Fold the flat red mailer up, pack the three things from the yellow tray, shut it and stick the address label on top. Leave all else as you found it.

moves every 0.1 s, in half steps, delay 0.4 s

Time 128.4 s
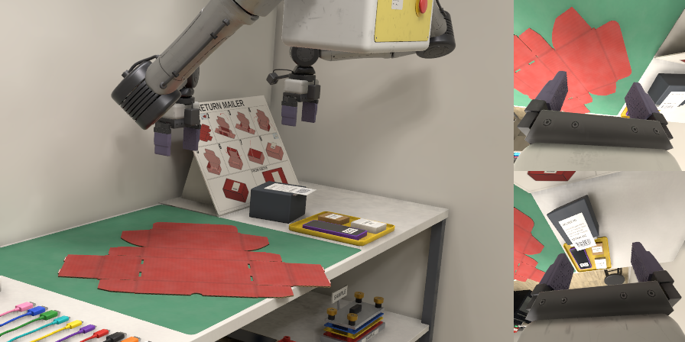C511 R531572801500600500552500585094e611509798 L460583731500600500552500585094e451542650

hold
Re497488507
Re493472514
Re492464518
Re492466516
Re491470514
Re491472512
Re489472513
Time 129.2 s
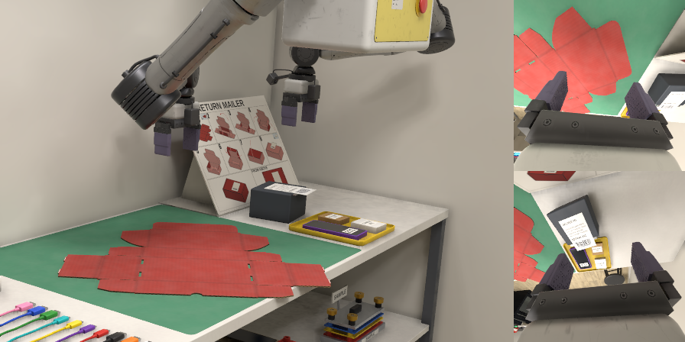C511 R531572801500600500552500585094e611506799 L460583731500600500552500585094e451542650

hold
Re494482508
Re490480509
R500500500500500500486e492480508 L500500500500500500460
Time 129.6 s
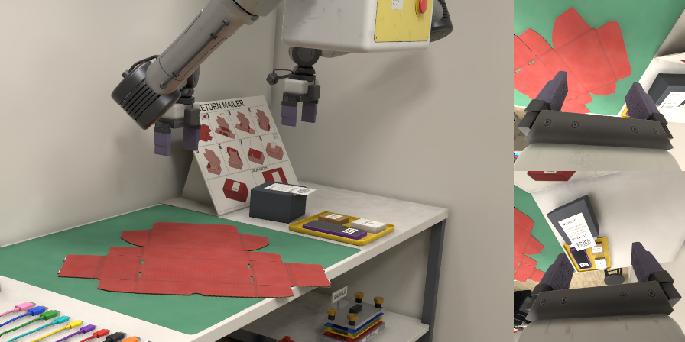C511 R531572801500600500552500585094e609500802 L460583731500600500552500585094e451542650

R492504485500498500500 L495504489500508500460
R485512464500496500500 L492508473500518500460
R477518448500494500500 L486512456500526500500
R474520440500492500500 L481514447500534500460
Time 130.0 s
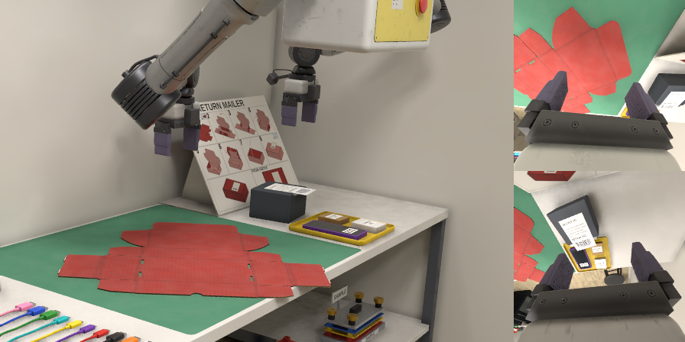C511 R531572801500600500552500585094e607495804 L460583731500600500552500585094e451541650

R466526424500490500500 L476520434500544500460
R457534403500488500500 L470524419500554500460
R451538388500486500500 L468528407500560500460
R450538386500484500500 L467528405500562500460
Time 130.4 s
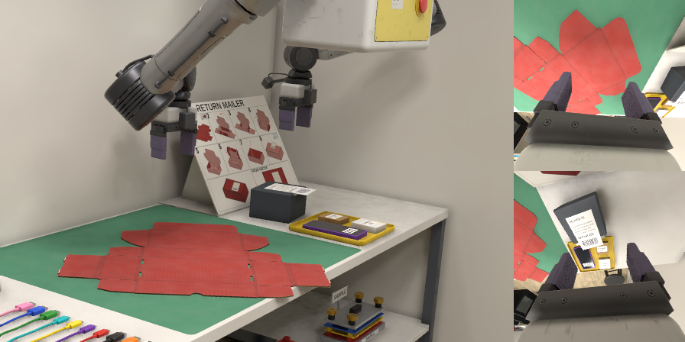C511 R528575793500600500549500587080e604498805 L458585725500600500564500577077e449541645

R450540386498484500500 L468528407498564500460
R450540386498486500500 L468528407498562499463
R450540386500486500500 L467528405500562498500
R450538386500484500500e418576450 L467526405500562500500e478462417
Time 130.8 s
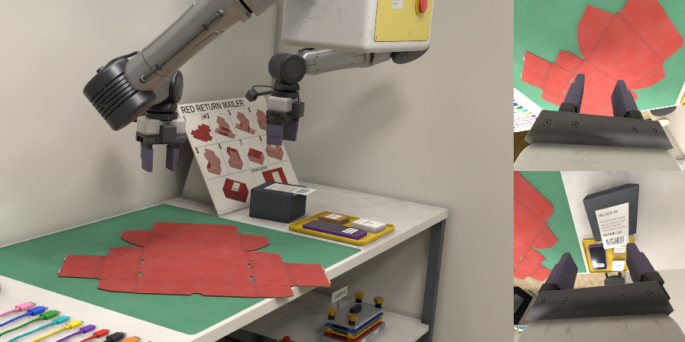C511 R519582772500600500541500591080e594513802 L452590707500600501589500545041e443539628

R450538386500484500500e417570444 L467526405500564500500
R449538389500486500500e419564435 L466526407500564500500
R450538386500486500500e419558429 L468528407500562500500
R450538386500484500500 L470528406500562500500
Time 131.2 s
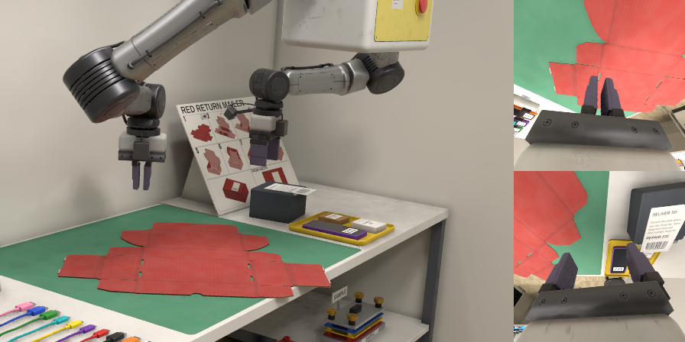C511 R509590748500600500530500595080e579533793 L445596687500600500600500500005e438534610

R450538386500484500500 L468528407500564500500
R450538386500486500500 L468528407500564500500
R450538386498486500500 L467530405500562500500
R451538388499486502500 L468532407500562500500
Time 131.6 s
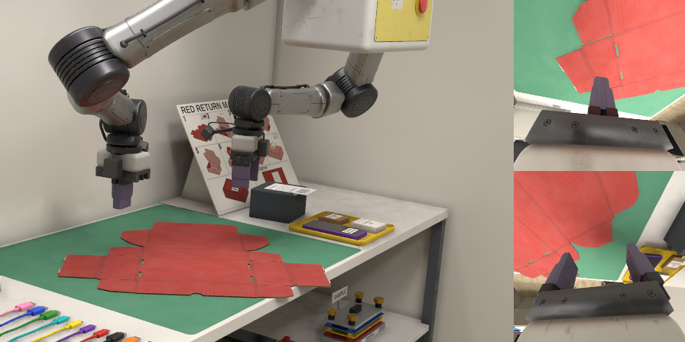C511 R498599723500600500519500598080e561547780 L438602667500600500589500455000e436525593

R451538388500484502500e430514406 L473550420500554500500
R450538386500484500500e429508402 L479574437500542500500
R449538389500486500500e434502396 L489580463500526500500
R451542390500486500500 L497566486
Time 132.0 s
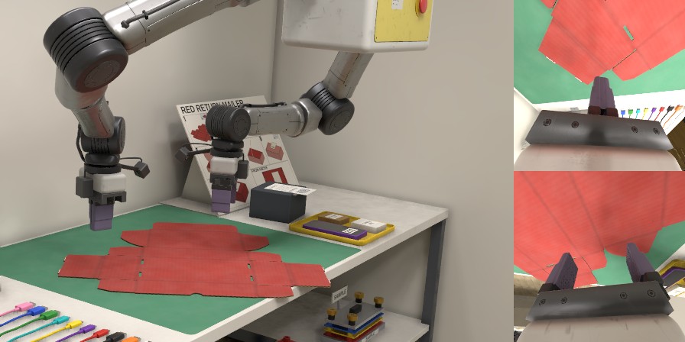C511 R488607699500600500508500600080e546556760 L431608646500600500559500419000e437518580

R460554411498488500500 L500538500
R473566437498492500500 L500514502
R486564468
R497548488500498502500e490494474 L500500502
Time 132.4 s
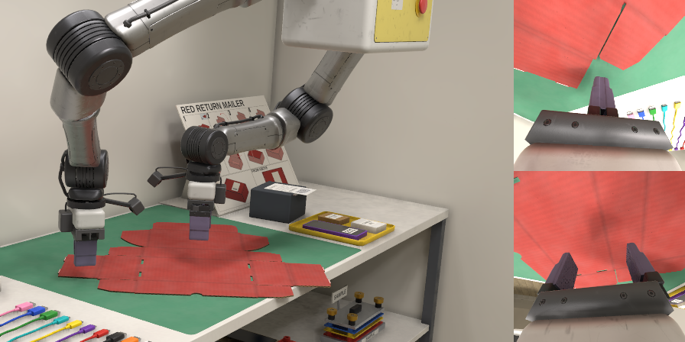C511 R477616674500600501497499600080e531558739 L428623635501600500536500407000e439518577

R500528502e491494496
hold
hold
hold
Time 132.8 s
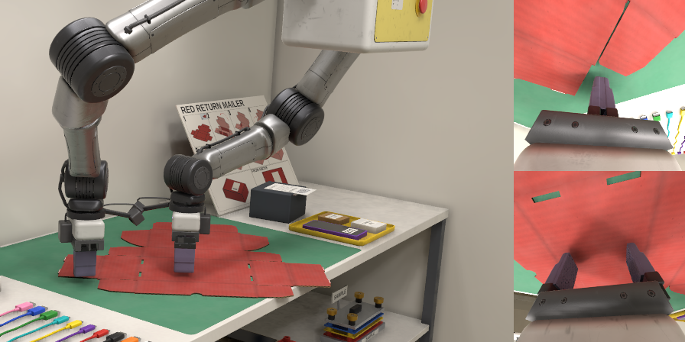C511 R472628662501600500492500600080e525556720 L428626635500600500536500407000e439521579

R501508504 L500504500
R501506504 L501510498500502500500
L502516500
L504518499
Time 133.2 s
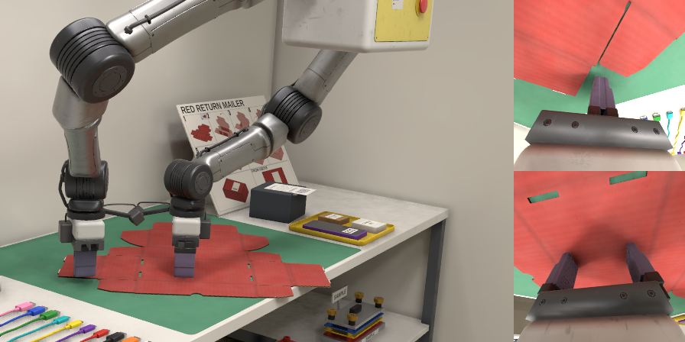C511 R472629662500600500491500600080e523556719 L428626635500600500536500407000e439521579

L508514500
R501506504500500500500 L512508497
R503506505500494500500 L518504490500492500500
R507506504500486500500 L528504479500484500500
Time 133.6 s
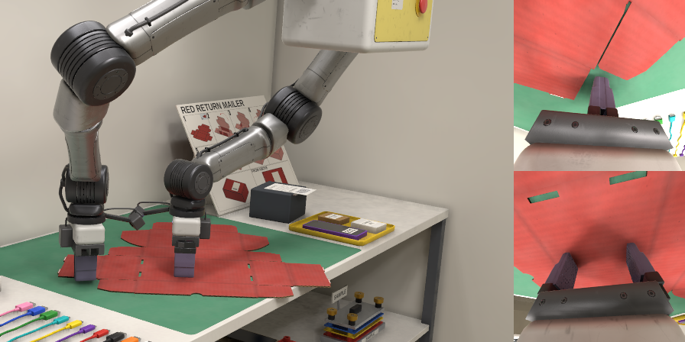C511 R472629662500600500491500600080e523556719 L428629635500600500535500406000e440522580

R512506505500480500500 L536504469498480499500
R513506503500476500500 L543504463498476499500
R513506503500472500500 L548504462500472498500
R515506505500470500500 L554504460500470498500
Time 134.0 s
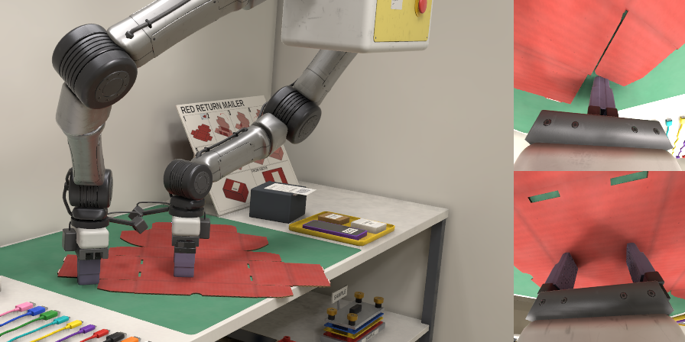C511 R472629662500600500488500599080e523556720 L430630634500600501539501408000e441524580

R514506507500468500500 L557504464500470498500
R514506507500468500500 L560504467500470498500
R514506505500470500500 L563504471500470498500
R514506505500470500500 L563504473500470498500
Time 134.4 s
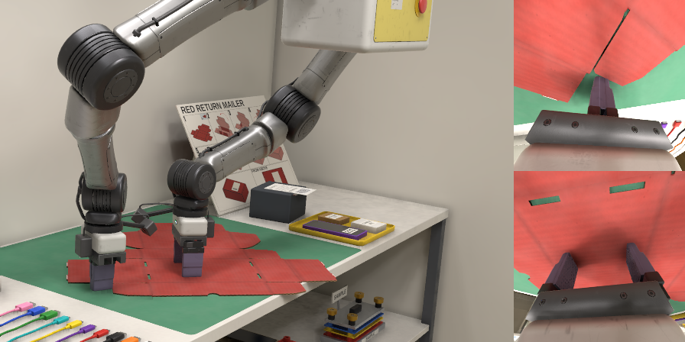C511 R474629662500600500470500595080e523555722 L438630627500600500555501417000e444523574

R512506505500472500500 L561502479500470498500
R512506507500474500500 L556502483500474498500
R512506505500478500500 L547504489500478498500e512504491
R507506504500482500500 L539502491500482498500
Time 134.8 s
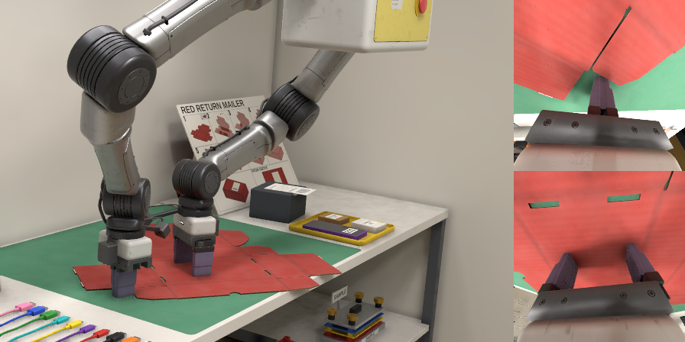C511 R476629664500600500449500586080e523555725 L450630621500600500572501431000e449523567

R505506503500488500500 L528502495500490498500
L514502499500496500500
hold
hold
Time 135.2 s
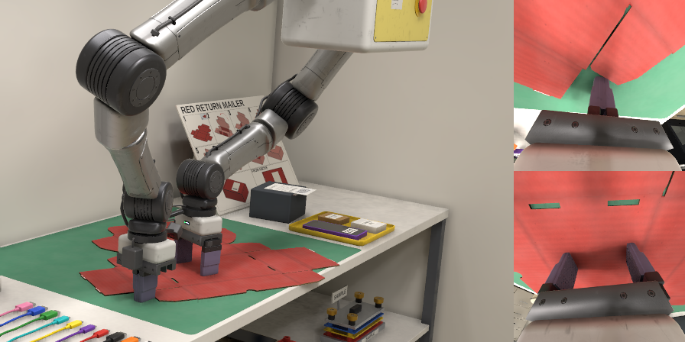C511 R478629665500600500435500576080e522554728 L459630618500600500584500445000e454524563

R504506501500496500500 L516504500500496498500
R509506502500490500500e494496508 L531504499500490498500
R511506504500484500500 L545502500500486498500
R514506505500480500500 L554502502500484498500
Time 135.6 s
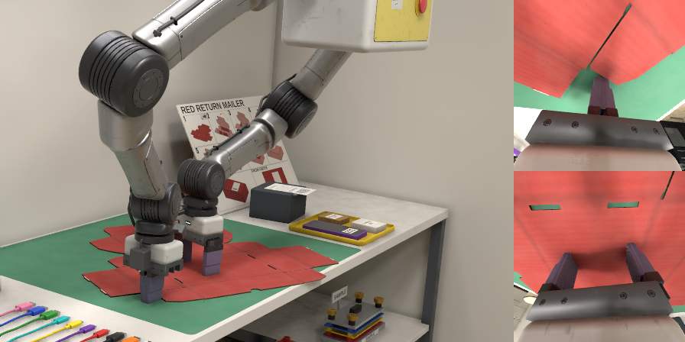C511 R478629665500600500432500573080e522554728 L461630617499600500586501448000e455524562

R514506507500478500500 L559504505500484500500
R512506507500478500500 L559502507500482500500
R512506509500478500500 L562504510501480498500
R514506509500478500500 L559504513501480498500
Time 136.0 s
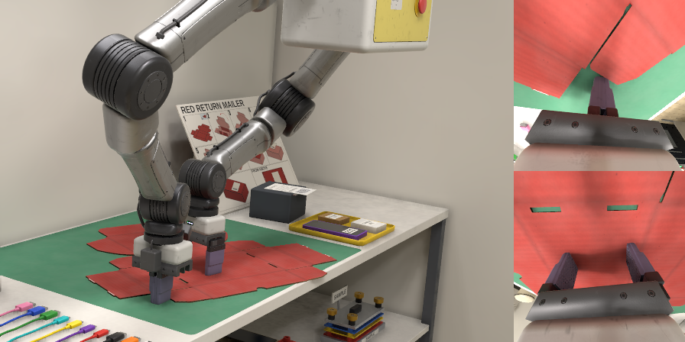C511 R479629665500600500426500567080e521553730 L467630617500600500589500455000e456525561

R512506507500478500500 L555504516500482498500
R512506507500480500500 L553502516500484498500
R512506507500484500500 L547504518502486500500
R510506508500486500500 L537504516502488500500
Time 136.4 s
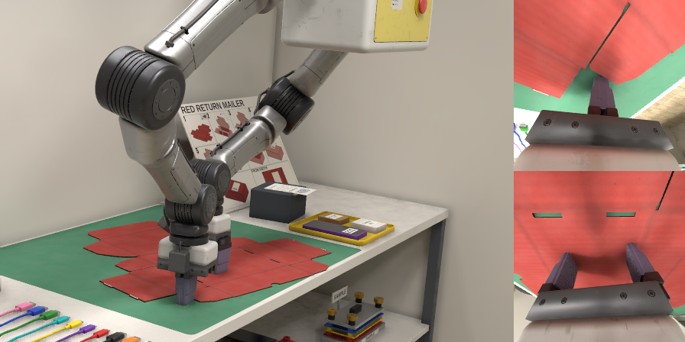C511 R481629667500600500416500554080e520553732 L478630618500600500595500468000e461528560

L524504513
L512502507500498498500
hold
R504506501500500500500
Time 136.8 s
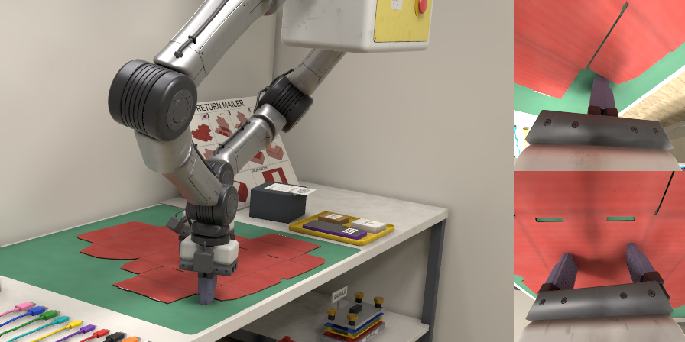C511 R483629668500600500409500542080e520552735 L487630620499600500598501480000e466533560

R504504501500500500460 L503502503502500500540
R504494501500500500460 L500500500502500500540
R503482503500502500460 L497494497500502500540
R505464519500504500500 L493478496500502500540
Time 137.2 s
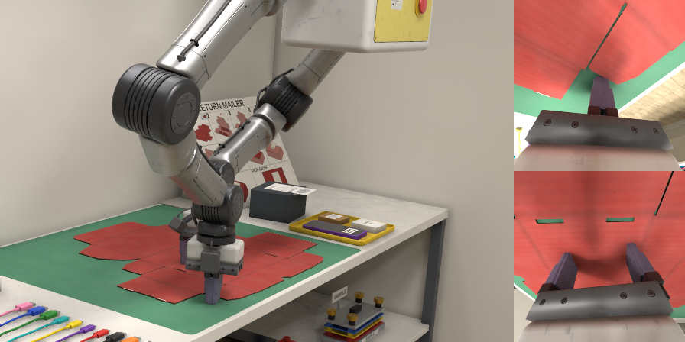C511 R483629669500600500408500539080e519552735 L489630621500600500598500482000e467534561

R508458543500508500460 L493462504500502500540
R516470576500514500460 L498458535500508500540
R524488603500520500460e537486594 L505462573500514500540
R530496618500522500460e546482600 L508476605500520500540
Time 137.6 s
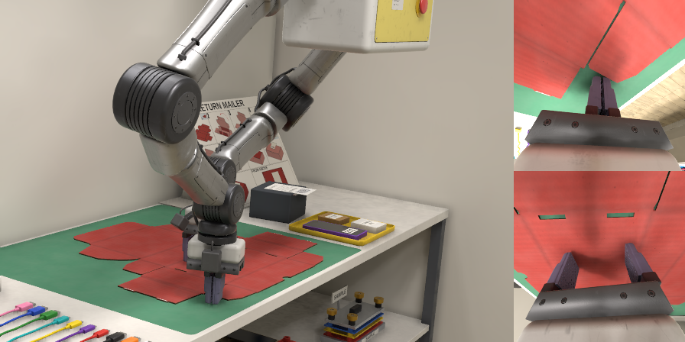C511 R484627670500600500408500540071e519551737 L489629621500600500598500482006e467533560

R529498621500522500460 L510492619500524500540e486562588
R528498619500522500500 L509498625500526500540
R528498617500522500500 L509500625500526500538
R530496616500522500500 L511500625500524500500
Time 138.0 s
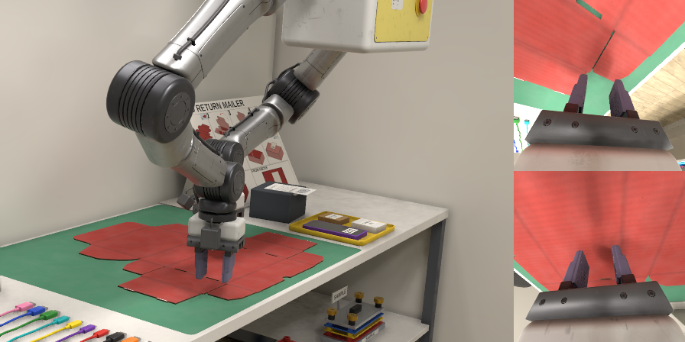C511 R488621687500600500413500550035e524549752 L489621631500600500597500475042e465533562

R529498614500522500500 L510506619500524500500
R528502609500522500500 L509528597500520500500
R523510595500518500500e546470549 L505548567500512500500
R517524562500512500500 L503550530500506500500
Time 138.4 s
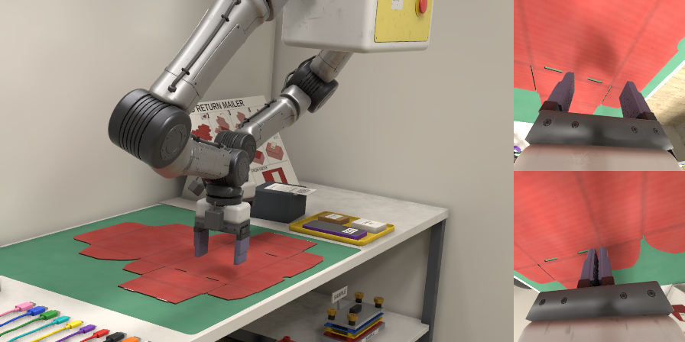C511 R494621713500600500423500564000e536544772 L490620657500600500590500457078e462546582

R507534529 L499540506
R502526508500502500500 L499522496
hold
hold
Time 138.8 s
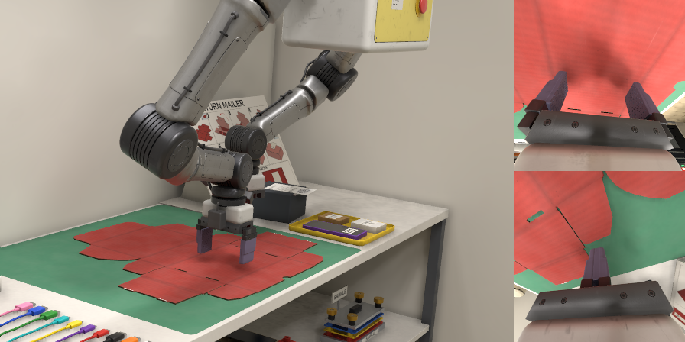C511 R499622735500600500433500574000e549538786 L492627676500600500584500446094e464555602

R502500500
hold
hold
R500506500 L499518496
